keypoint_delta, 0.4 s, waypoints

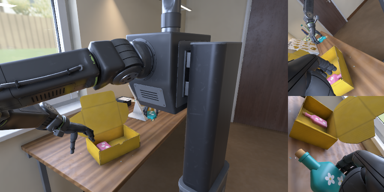R 43 435 1003, 1 100 0, -99 1 -14, 54, tips 13 7 104, 17 73 105, 3 73 105, -11 73 102, -23 70 92. L -253 382 586, 7 99 8, -65 10 -75, 80, tips 12 7 104, 18 -85 105, 3 -86 105, -11 -86 102, -23 -82 89. Base. Camera 552, 0 29 96, 100 1 0

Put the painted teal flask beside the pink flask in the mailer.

R421500417481501513519500486t501533493i500482498m501489498r501495500l500500500 L500500500497501497503500503t500500500i500500500m500499500r500499500l500498499 B500500500
